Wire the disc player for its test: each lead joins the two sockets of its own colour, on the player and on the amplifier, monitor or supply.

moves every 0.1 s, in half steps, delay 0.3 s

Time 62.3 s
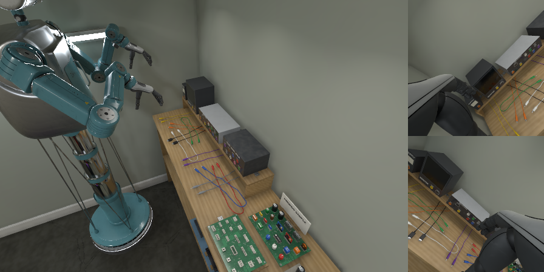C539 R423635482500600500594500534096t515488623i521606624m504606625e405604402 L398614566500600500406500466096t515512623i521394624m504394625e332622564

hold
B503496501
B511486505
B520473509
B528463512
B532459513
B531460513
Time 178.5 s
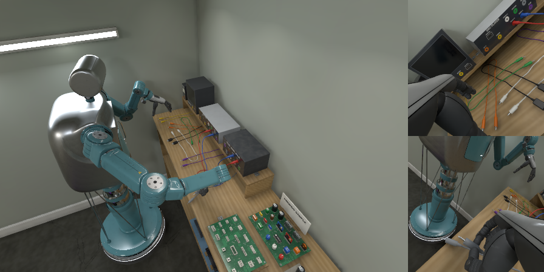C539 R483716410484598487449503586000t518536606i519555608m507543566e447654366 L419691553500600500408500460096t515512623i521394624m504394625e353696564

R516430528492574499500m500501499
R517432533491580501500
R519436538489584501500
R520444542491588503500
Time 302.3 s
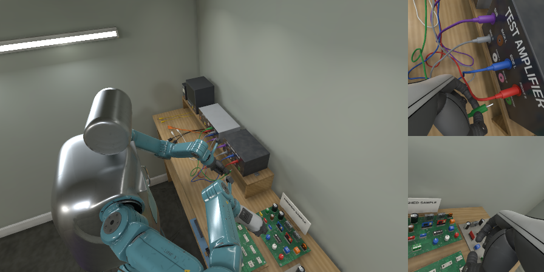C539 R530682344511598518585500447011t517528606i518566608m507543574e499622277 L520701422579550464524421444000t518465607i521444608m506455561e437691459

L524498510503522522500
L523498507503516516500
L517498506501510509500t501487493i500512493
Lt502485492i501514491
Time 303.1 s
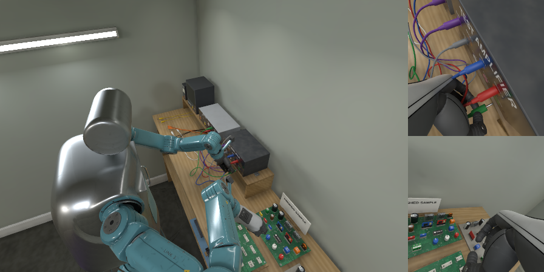C539 R530681344511598518585500447011t517528606i518566608m507543574e499622277 L525702424560564452527427437000t517465606i519445608m506455562e445683460

hold
hold
hold
hold
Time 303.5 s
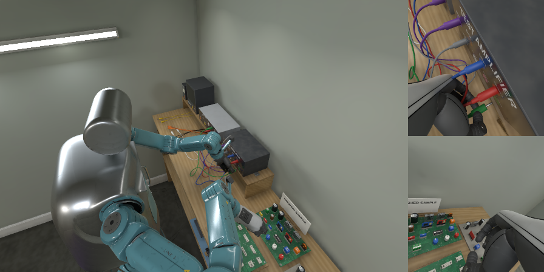C539 R530681344511598518585500447011t517528606i518566608m507543574e499622277 L525702424560564452527427437000t517464606i519445608m506455562e445683460

hold
L506500502497498497500
L508502502493492489500
L506504502490490486500
L506504502489492488500
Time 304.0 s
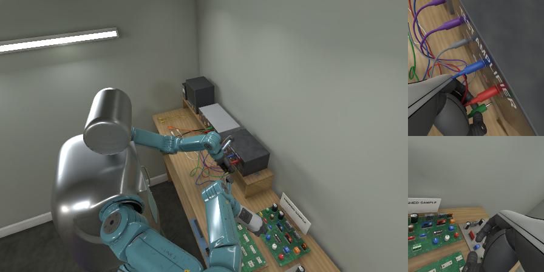C539 R530681344511598518585500447011t517528606i518566608m507543574e499622277 L525702424561564452527427437000t517464606i519445608m506455562e445683460

L504504501492494491500
L503502499494496492500t503482489i504517488
Lt502486492i503514491m500500499
L502502501t502490495i502510494
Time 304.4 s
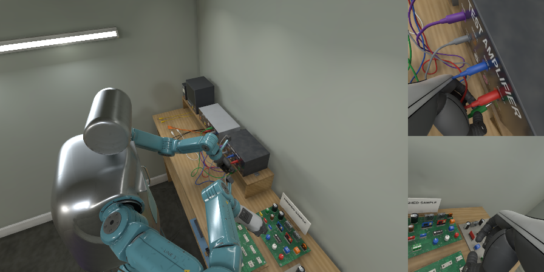C539 R530681344511598518585500447011t517528606i518566608m507543574e499622277 L526702424569555453524421444000t517464606i519445608m506455562e442687460

hold
Lm500500501
hold
hold
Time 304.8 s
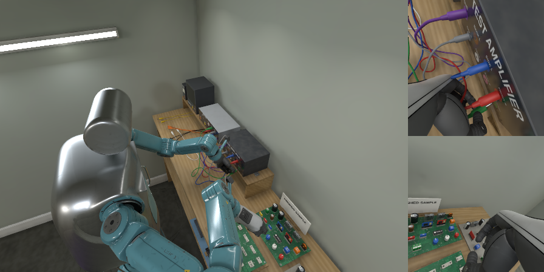C539 R530681344511598518585500447011t517528606i518566608m507543574e499622277 L527703424571552453523419446000t517464606i519444608m506455561e440688460

L501498498
L503498499
L504498499
L506500502
L508500502
L508498502t502487493i503512492
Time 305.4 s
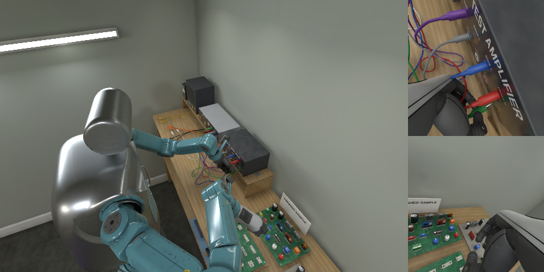C539 R530681344511598518585500447011t517528606i518566608m507543574e499622277 L527702424571552453523419446000t517465607i519444608m506455562e440688460

L506498502t502485492i503514491
Lt502483490i503516489
Lt503481489i504518488
Lt503479487i504519486
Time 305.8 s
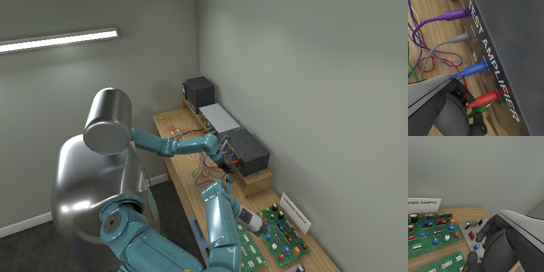C539 R530681344511598518585500447011t517528606i518566608m507543574e499622277 L528702424571552453523419446000t517465607i519444608m506455562e441688460

Lt503479486i504520485
hold
L505498504
L506496506500500500500
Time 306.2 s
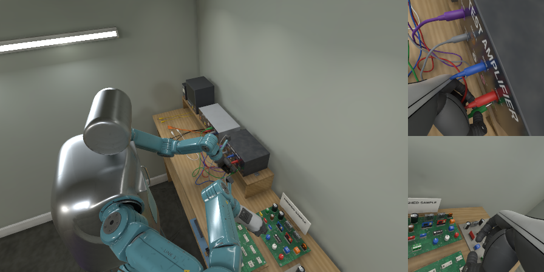C539 R530681344511598518585500447011t517528606i518566608m507543574e499622277 L528702424572551453523419446000t517464606i519445608m506455562e441688460

L506494508501498498500
L505494510503496497500
L507492511503496497500
L507492511501496498500
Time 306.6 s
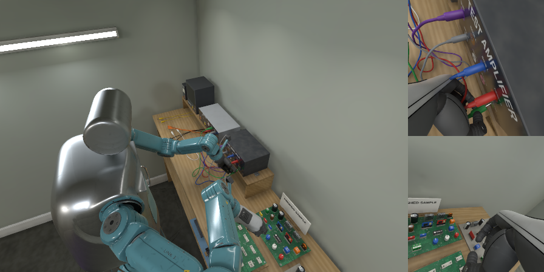C539 R530681343511598518585500447011t517528606i518566608m507543574e499622277 L528702424572551453523419446000t517464606i519444608m506455562e441688460

L507492511501496498500
L508492509503496499500
hold
hold
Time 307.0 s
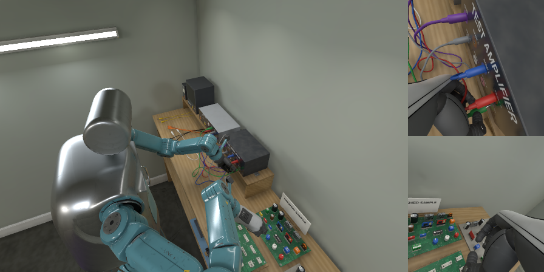C539 R530681343511598518585500447011t517528606i518566608m507543574e499622277 L528701425574550456523419446000t516464606i518444609m506455562e440688460

hold
hold
hold
L510492509503498497500
L511490510506494496500
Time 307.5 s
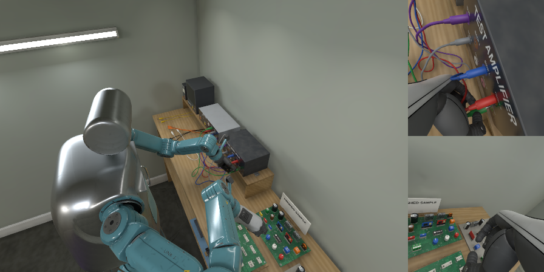C539 R530681344511598518585500447011t517528606i518566608m507543574e499622277 L528701426575550458524419446000t516464606i518444609m506455562e440688459

L513492511508492496500e509490505
L517490514508494496500
L518490514506494496500
L520492515
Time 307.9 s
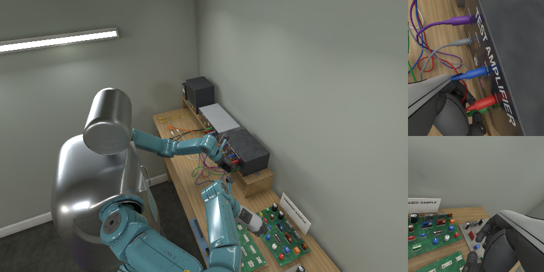C539 R530681343511598518585500447011t517528606i518566608m507543574e499622277 L529701426577550461524420445000t516464606i518444609m506454562e440688459

L522492516503498499500
L524492516
hold
hold
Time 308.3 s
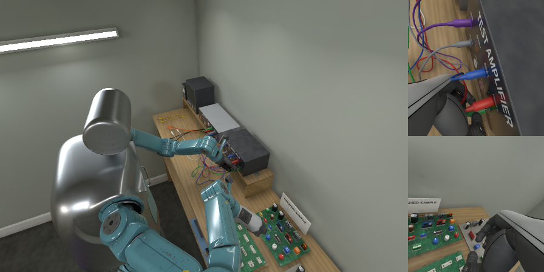C539 R530681343511598518585500447011t517528606i518566608m507543574e499622277 L530701427580549465524420444000t514464606i518444609m506454562e441687459

hold
L520492511508502502500
L520492511513502506500t508475483i506525480
L522492509515502507500t508474482i507526478
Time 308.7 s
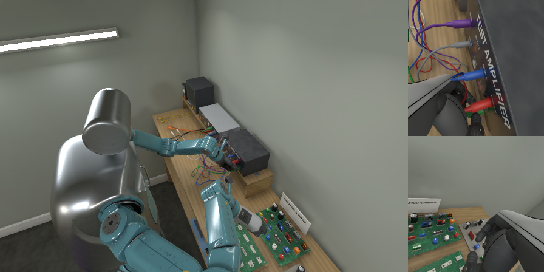C539 R530681343511598518585500447011t517528606i518566608m507543574e499622277 L531701428580548466524420444000t513464606i518444609m506454562e441687459

L522492509513502506500
L524494510509502505500
L526494511507504504500
L525494512
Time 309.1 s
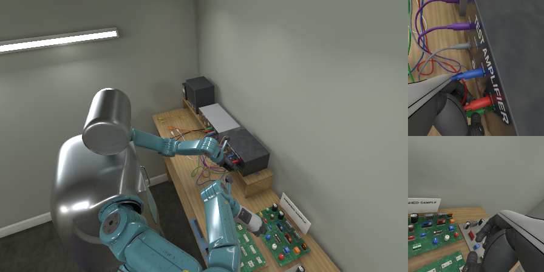C539 R530681343511598518585500447011t517528606i518566608m507543574e499622277 L531701428579552469526425439000t513464606i518443609m506454562e443686458

L527494513
L527494513501502503500
L527494513
L525492514
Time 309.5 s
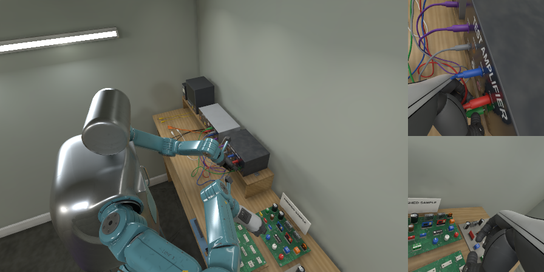C539 R530681343511598518585500447011t517528606i518566608m507543574e499622277 L531701428579554471527427437000t513464606i518443609m506454562e444685458

hold
hold
hold
hold
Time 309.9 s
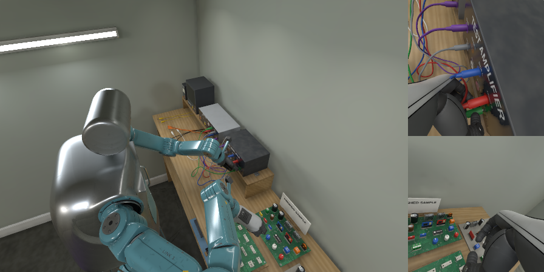C539 R530681343511598518585500447011t517528606i518566608m507543574e499622277 L532701428579555472527427437000t513463606i518444609m506454562e445685457

hold
hold
L521492513
L523492514
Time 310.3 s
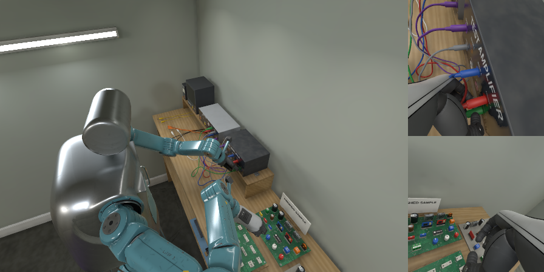C539 R530681343511598518585500447011t517528606i518566608m507543574e499622277 L532701428579555472528428437000t513463606i518443609m506454562e445685457

hold
L525492514
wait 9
L525494514501502498500t509473480i507527476
L527492515501500496500t509472480i507528476
L527492515504498495500t509472479i507528475
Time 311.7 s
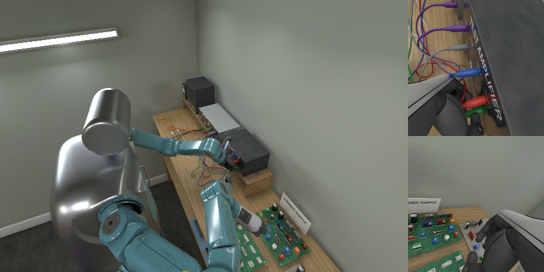C539 R530681343511598518585500447011t517528606i518566608m507543574e499622277 L532701428579555472528428437000t513463605i518443609m506454562e445684457

L527492515504498495500
hold
L528494518501500496500
hold
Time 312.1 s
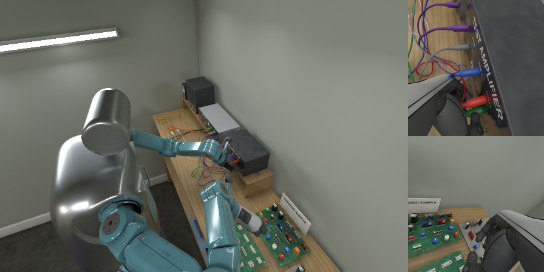C539 R530681343511598518585500447011t517528606i518566608m507543574e499622277 L532701428581554475528428437000t513463605i518443609m506454562e445685456

hold
hold
hold
hold
hold
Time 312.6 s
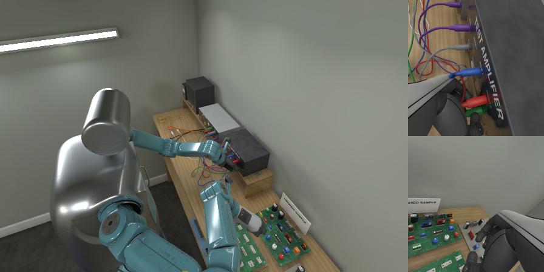C539 R530681343511598518585500447011t517528606i518566608m507543574e499622277 L532701428581553476528428437000t513463605i518443609m506454562e445685456

hold
L523494514t509474481i507528477
L516496509t509475482i507527478
L511496506t508476483i506526479
L503496503
L500498500500500500500t508476484i506525480
L498498499
L497498497
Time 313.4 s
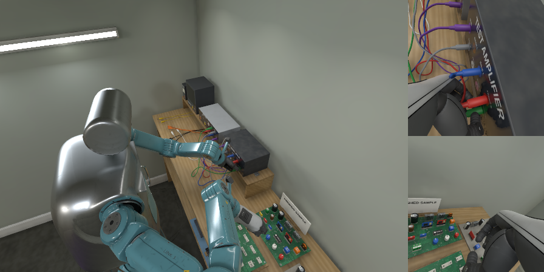C539 R530681344511598518585500447011t517528606i518566608m507543574e499622277 L532701428582552476528428437000t513463605i518443609m506454562e445686456

hold
hold
hold
L496498499
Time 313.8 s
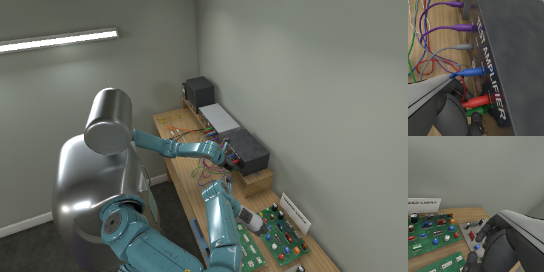C539 R531682344511598518585500447011t517528606i518566608m507543574e499622277 L532701428582552477528427437000t514463606i518443609m506454562e444686456

L495498496
hold
L495498496
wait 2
L498500499t505479486i505523483m500501501
L502500501500500500500t504489493i503512490m500501505
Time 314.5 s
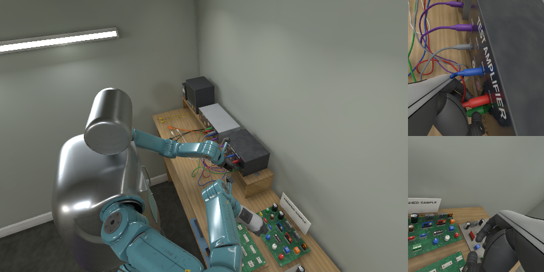C539 R531682344511598518585500447011t517528606i518566608m507543574e499622277 L532701428582552476528427437000t515463606i518443610m506454562e444686456

Lt503501499i500499496m500501507
Lt503506502i500494499m500501510
L498500499t503507502i499493499m500501509e503494505
L494498498t502505501i500496500m500500507
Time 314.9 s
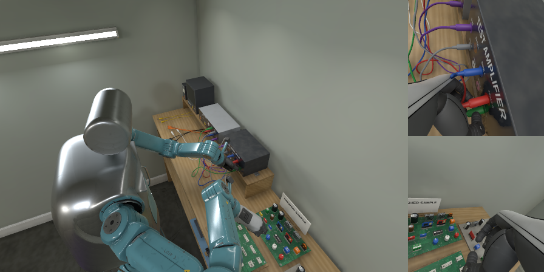C539 R530681344511598518585500447011t517528606i518566608m507543574e499622277 L532701428582552476528427437000t515463606i518443609m506455565e444686456

L489498496t500505500i499495500m499500505
L481498494t500503499i500497500m499499504
L470496490e487516494
L458494486m500499500e482522492
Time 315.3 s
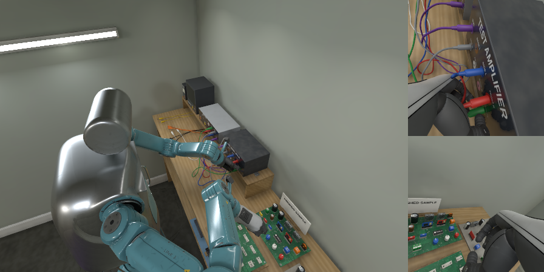C539 R530681344511598518585500447011t517528606i518566608m507543574e499622277 L531700428582551476527427437008t518470607i518437607m507457574e444686457

L443490481502508501500m500500498
L431484480502520501500t499500500
L420470480502530501500m500501498
L415456489502538501500i500501500
